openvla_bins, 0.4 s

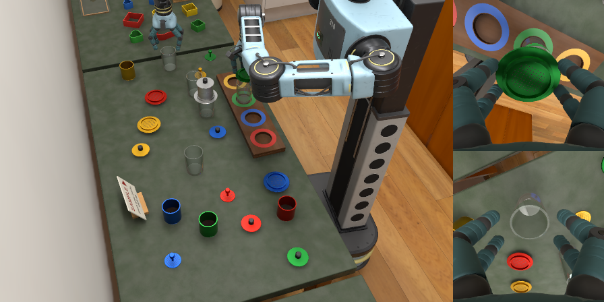R -219 -396 1723, -1 67 74, 100 3 -2, 66, tips 18 -41 131, 19 41 131, -19 42 131, -19 -41 131. L 70 -259 1564, 0 68 74, -65 -56 52, 67, tips 19 41 131, 19 -42 131, -19 -42 131, -19 41 131. Base. Camera 1128, 0 -67 -74

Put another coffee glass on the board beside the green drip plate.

128 128 128 128 128 128 151 128 128 128 128 128 128 128 128 128 128 128 128 128 127 133 128 128 125 121 128 128 128 128 128 128 128 128 128 128 128 128 128 128 128
